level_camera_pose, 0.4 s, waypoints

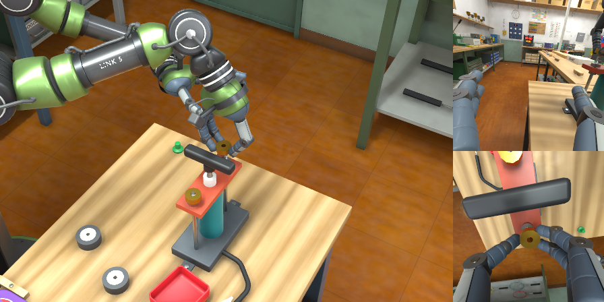R -3 792 794, 0 100 0, -81 0 58, 20, tips 0 -19 145, 12 19 146, -12 18 146. L -8 855 1008, 85 0 -53, -53 0 -85, 126, tips 0 75 145, 12 -74 147, -12 -74 147. Base. Camera 1003, 0 71 70, 100 0 0
R499698449500600500419500558020t500500500i500500500m500500500 L498714502585500447447500415126t500500500i500500500m500500500 B500500500

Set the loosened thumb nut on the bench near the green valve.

R483699457500600500419500558005t500511496i500490496m500491497
